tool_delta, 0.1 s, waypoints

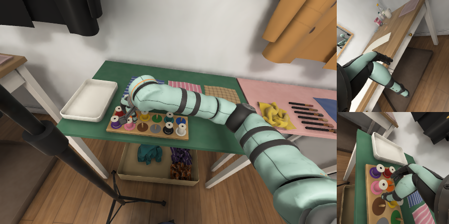R -102 404 316, 0 100 0, -66 0 75, 48, tips 12 9 105, 18 69 105, 3 70 105. L -590 319 -1, 0 100 0, 90 0 -44, 81, tips 13 10 103, 18 -89 104, 3 -89 105. Base. Head -20 32. Camera 486, 8 75 65, 99 -11 0

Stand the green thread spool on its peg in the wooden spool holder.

R469484491499500500501t500500500i500500500m500501500 L500500500 B500500500 E504505
